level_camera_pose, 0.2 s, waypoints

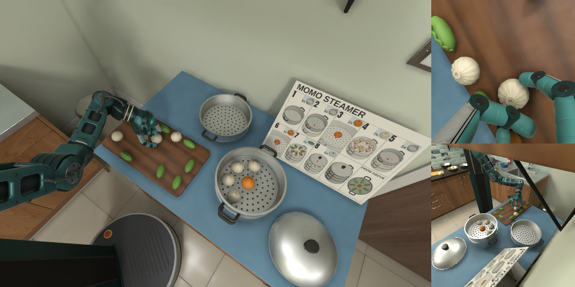R -228 703 424, 31 95 -2, -95 31 6, 48, tips 0 29 106, 29 17 153, -30 17 152. Base. Camera 739, 1 87 49, 100 -1 0
R443676356531595498405531506048t500500500i500500500m500500500 B500500500

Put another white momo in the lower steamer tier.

R443676356530595498405530507044i497499500m504498500
